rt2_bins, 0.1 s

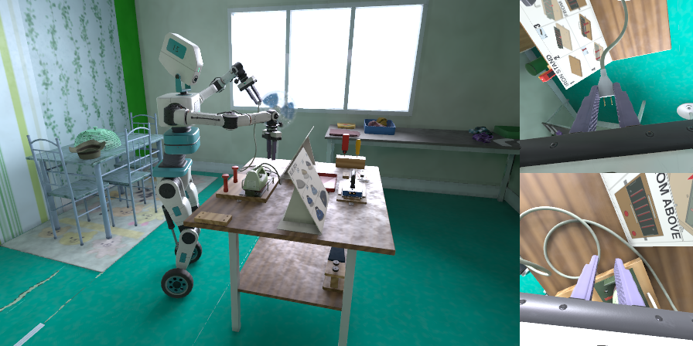R 593 -74 126, -1 -1 -100, 63 -78 0, 30. L 522 250 431, 54 2 -84, -75 47 -47, 26. Base. Camera 479 -2008 679, 2 95 -32, 100 -2 0

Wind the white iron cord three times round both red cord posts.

0 127 128 123 128 128 128 196 128 128 128 128 128 128 222 128 128 128
